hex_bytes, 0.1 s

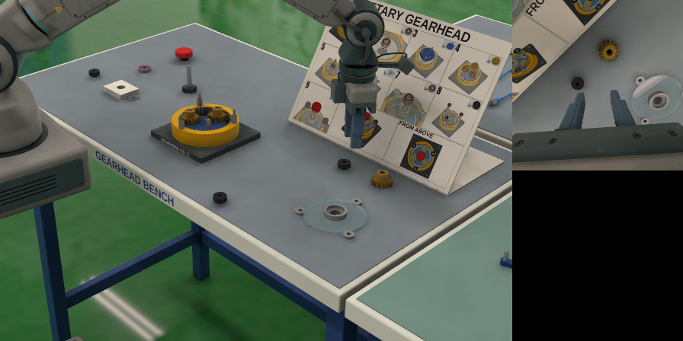R 188 749 1417, 0 100 1, 14 1 -99, 36. Base. Camera 843, 0 50 86, 100 -1 0

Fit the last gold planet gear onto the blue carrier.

8A487686E7FB7F983AAC1800800800
